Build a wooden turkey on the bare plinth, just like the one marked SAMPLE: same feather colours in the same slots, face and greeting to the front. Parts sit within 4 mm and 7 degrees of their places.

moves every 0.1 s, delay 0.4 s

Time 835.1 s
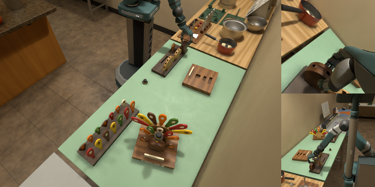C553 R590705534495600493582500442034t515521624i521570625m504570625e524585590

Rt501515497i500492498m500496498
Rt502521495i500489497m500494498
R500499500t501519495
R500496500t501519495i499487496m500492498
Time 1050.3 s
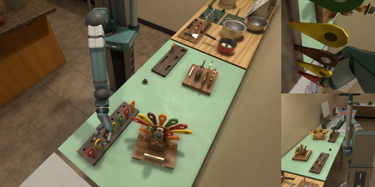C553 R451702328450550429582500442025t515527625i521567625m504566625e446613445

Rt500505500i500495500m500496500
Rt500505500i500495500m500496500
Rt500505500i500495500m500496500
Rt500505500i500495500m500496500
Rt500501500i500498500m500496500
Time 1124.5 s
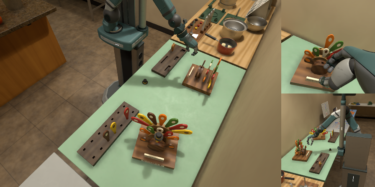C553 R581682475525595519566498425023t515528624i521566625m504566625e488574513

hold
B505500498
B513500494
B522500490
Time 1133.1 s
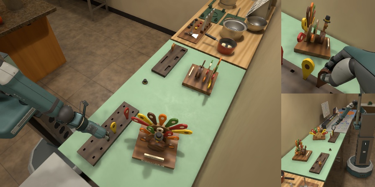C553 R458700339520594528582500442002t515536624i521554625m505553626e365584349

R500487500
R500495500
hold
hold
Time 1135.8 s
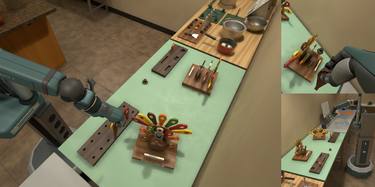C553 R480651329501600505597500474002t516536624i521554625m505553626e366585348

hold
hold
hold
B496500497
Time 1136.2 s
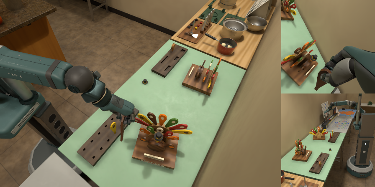C553 R487640326497600497599502484002t516536624i521554625m505553626e372591347

B488500492
B479500485
B471501480
R500500500500500500500 B463501474
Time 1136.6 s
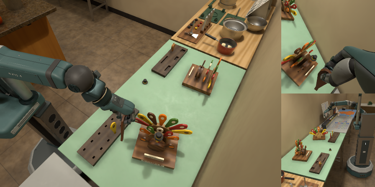C553 R487640326497600497599502484002t516536624i521554625m505553626e372591347

B455501470
B448501465
R500500502 B443502460
B439502456
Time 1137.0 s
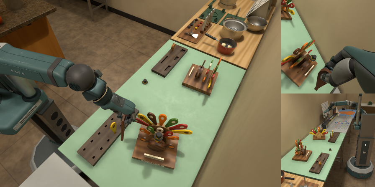C553 R487640326497600497598502479002t516536624i521554625m505553626e374591354

B435503454
R500500500 B431503452
B429503451
B429503451
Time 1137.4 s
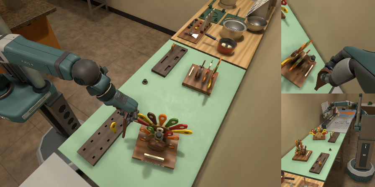C553 R489640329497600497595502468002t516536624i521554625m505553626e381591370

B429503450
B430503451
B433503453
B437503456
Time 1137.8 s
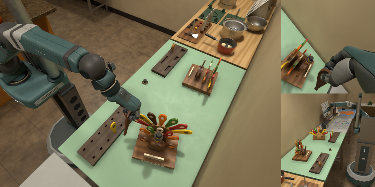C553 R493640331497600497589502455002t516536624i521554625m505553626e391591388

B441503459
B446502463
B453502468
R500499500 B460501472
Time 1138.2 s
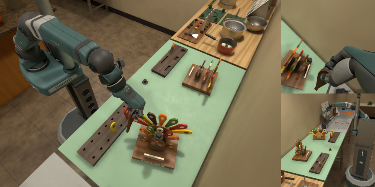C553 R496640333496600498582502443002t516536624i521554625m505553626e404591404

B467501478
R500500500 B475501484
B484501489
B493501495
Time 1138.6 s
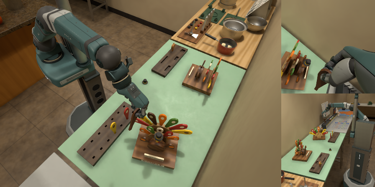C553 R499640334496600498575502434002t516536624i521554625m505553626e414591414

B495501500
B490501503
B482500507
B473500513
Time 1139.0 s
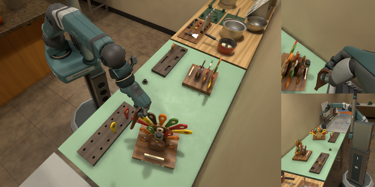C553 R501640335496600499572502431002t516536624i521554625m505553626e419591417

B464500517
B456500520
R501500502 B450499524
B444499528
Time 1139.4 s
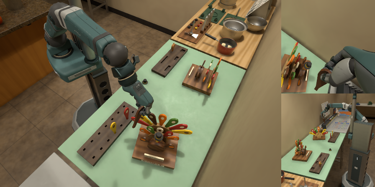C553 R507640339496600499573502432002t516536624i521554625m505553626e425591422

B439498529
R501499501 B435498530
B432498530
B429498531
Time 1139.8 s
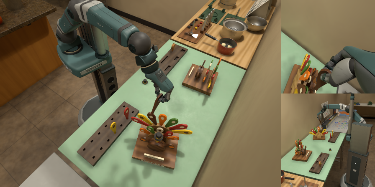C553 R529640358496600499577502436002t516536624i521554625m505553626e445591437

B428497532
B428497531
B430497529
B433498527
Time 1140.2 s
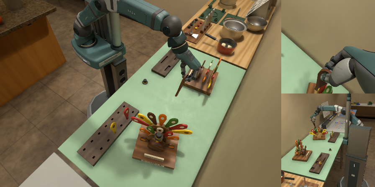C553 R561640388496600498582502442002t516536624i521554625m505553626e470591460

B436498525
R499500500 B441498524
B446498522
B452499518
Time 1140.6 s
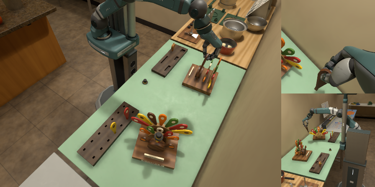C553 R592640424497600498587502450002t516536624i521554625m505553626e495591486

R498499499 B460499515
R498499498 B467499513
B475499510
B484499505
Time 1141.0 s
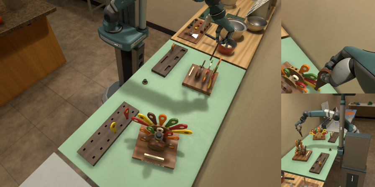C553 R614640454497600498590502457002t516536624i521554625m505553626e512591508

B493499502
hold
hold
hold
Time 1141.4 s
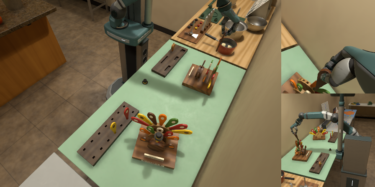C553 R625640470497600497592502460002t516536624i521554625m505553626e520591519

hold
hold
hold
R505516498 B500500500
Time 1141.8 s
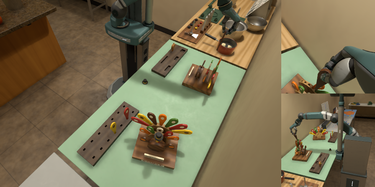C553 R625640470497600498592502460002t516536624i521554625m505553626e520591519

R510532495
R514543493499499499500
R514544493
R512541494
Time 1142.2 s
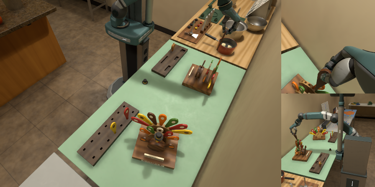C553 R626640470497600497592502460002t516536624i521554625m505553626e520592519

R510536494499500499500
R506530493
R501523494
R499513497
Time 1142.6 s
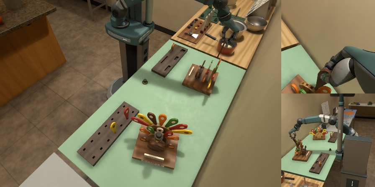C553 R631658468497600497592501461002t516536624i521554625m505553626e526600516

hold
hold
hold
hold
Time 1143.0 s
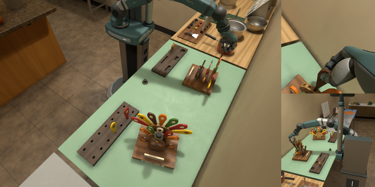C553 R633670465498600496592500461002t516536624i521554625m505553626e528604514

hold
R500499500
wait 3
R499500499
R499501499
R499502499
R499502499
R499503499499500499500
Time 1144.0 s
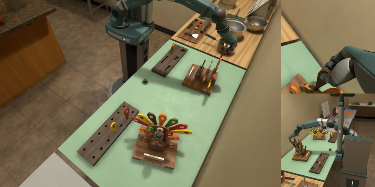C553 R634670465498600496592500461002t516536624i521554625m505553626e528604514

R499503499
R499503498500500500500
R499503498
R499504499
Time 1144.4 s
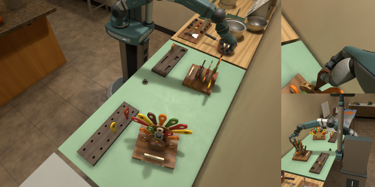C553 R633671464498600495592500461002t516536624i521554625m505553626e528604514

R499504499
R498505498
R498505498
R499505498500500500500
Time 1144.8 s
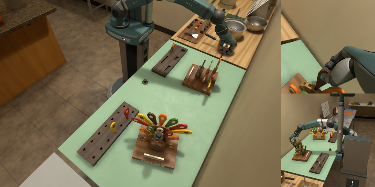C553 R633673464498600495592500461002t516536624i521554625m505553626e528605514

R499504499
R499504499
R499505498
R498505498
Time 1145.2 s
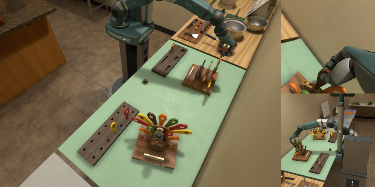C553 R633675463498600495592500460002t516536624i521554625m505553626e528605513

R498504498
R499503499
R500502500500500500500
R500500500
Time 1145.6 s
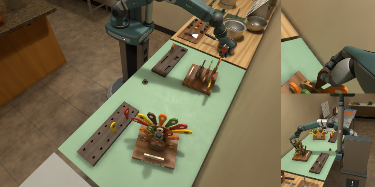C553 R632677462498600495592500460002t516536624i521554625m505553626e529606513

hold
hold
Rt501509497i500494498m500496498
Rt500501500i500499500m500499500
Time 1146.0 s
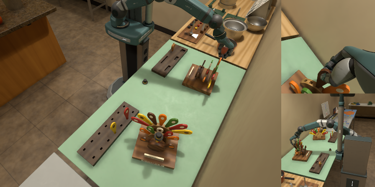C553 R632679462498600495592500460002t516536624i521554625m505553626e529606513

Rt500498500i500502500m500502500
Rt500496500i500504500m500504500
Rt500491500i500511500m500512500
Rt500491500i500510500m500512500
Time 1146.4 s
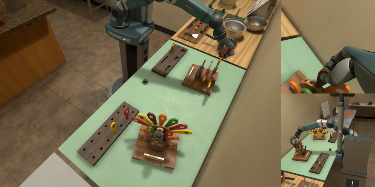C553 R632678462498600495592500460004t516535624i521555626m505553626e529606513

Rt500497500m500508500
Ri500502500
R499491500
R499476501500501499500
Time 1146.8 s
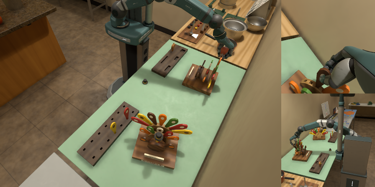C553 R632678462498600495592500460021t516527624i521564625m505564626e529606513

R496466504502504497500
R492466508504508495500m499499499
R489475510506511493500
R487486511507512491500
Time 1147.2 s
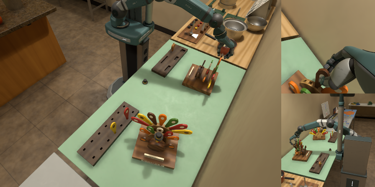C553 R632674462499600495592499460023t516528624i521566625m505566626e528604513

R486495512507512491500
R485500512508512491500
R485503511508513491500
R485504511508512490500
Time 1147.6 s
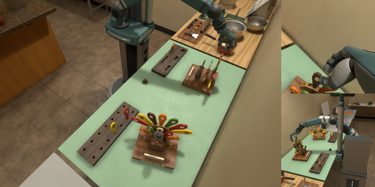C553 R628663466509600502584494447023t516528624i521566625m504565625e521593517

R485505511508512490500
R485506511509512491500
R485507511509511491500
R485507511509511490500
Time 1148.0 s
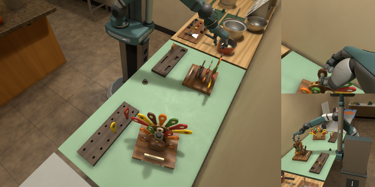C553 R622664471524596511572489431023t516528624i521566625m504565625e513585521

R485508511509511490500
R485508511509511490500
R486508511510510490500
R485508511510510490500
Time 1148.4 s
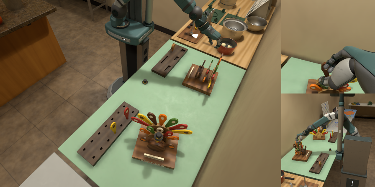C553 R617666476541590518557490419023t516528624i521566625m504565625e508580524

R486508510509509490500
R487507509508508491500
R491506507506506494500
hold
